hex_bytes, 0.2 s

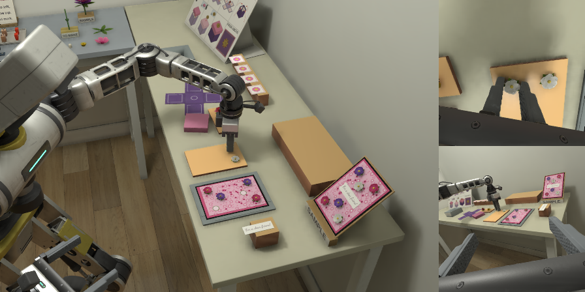R -250 749 533, 66 7 75, 75 2 -66, 110. L 37 903 1066, 0 100 0, -7 0 -100, 24. Base. Camera 929, 0 65 76, 100 0 0

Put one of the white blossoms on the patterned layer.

8008008008008008000008018007F0800800800CCA800800800
